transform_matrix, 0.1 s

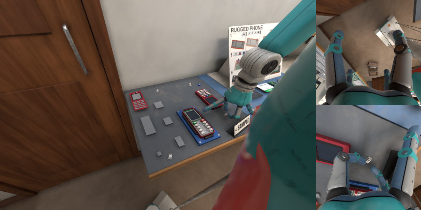R 160 -489 815, 0 0 -100, -65 76 0, 18, tips 0 -16 111, 94 0 111, 0 16 111, -95 0 110. L 452 199 1199, 0 0 -100, 0 -100 0, 126, tips 0 73 123, 73 0 123, 0 -73 123, -73 0 123. Base. Head -45 43. Camera 135 -59 1162, 52 -52 -68, -71 -71 0
right matrix: -0.762 -0.647 0.001 0.160 -0.647 0.762 0.001 -0.489 -0.002 0.000 -1.000 0.815; gripper: 0.018; thumb: 0.000 -0.016 0.111; index: 0.094 0.000 0.111; middle: 0.000 0.016 0.111; ring: -0.095 0.000 0.110
left matrix: 1.000 0.000 -0.002 0.452 0.000 -1.000 -0.001 0.199 -0.002 0.001 -1.000 1.199; gripper: 0.126; thumb: 0.000 0.073 0.123; index: 0.073 0.000 0.123; middle: 0.000 -0.073 0.123; ring: -0.073 0.000 0.123
base: 0.000 0.000 0.000
head: -0.784 0.751

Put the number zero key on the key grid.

right matrix: -0.752 -0.659 0.001 0.160 -0.659 0.752 0.001 -0.490 -0.001 0.000 -1.000 0.808; gripper: 0.013; thumb: 0.000 -0.014 0.111; index: 0.096 0.000 0.109; middle: 0.000 0.014 0.111; ring: -0.096 0.000 0.109
left matrix: 1.000 0.000 -0.003 0.452 0.000 -1.000 -0.001 0.199 -0.003 0.001 -1.000 1.199
